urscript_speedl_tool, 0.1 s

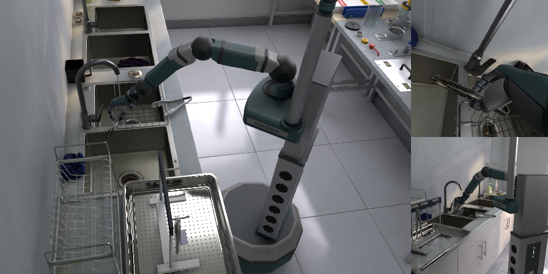R -348 1322 1415, -13 98 -16, -93 -7 35, 19, tips 16 27 125, 24 60 126, 7 62 126. Base. Camera 1376, 5 71 70, 100 -7 0

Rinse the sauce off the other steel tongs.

speedl(in_tool([0.012, -0.005, 0.000, -0.07, 0.05, 0.02]), a=5)
rq_move(245)
set_thumb([0.000, 0.000, 0.000])
set_index([0.000, 0.000, 0.000])
set_middle([0.000, 0.000, 0.000])
set_base([0.000, 0.000, 0.00])
